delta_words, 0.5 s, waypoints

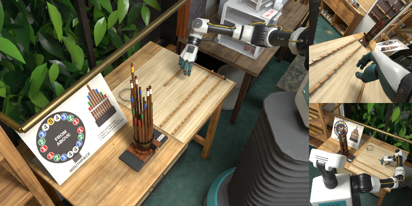R 175 1045 1100, -10 97 -21, -38 -23 -89, 13, tips 15 33 125, 24 61 126, 6 61 126, -10 40 66, -21 39 59. Base. Camera 1136, 0 76 65, 100 0 0

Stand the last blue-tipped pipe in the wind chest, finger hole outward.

R left 1 down 1 away 1 tipaway 0 open 1t500500500i500500500m500500500r500500500l500500500 B571447372
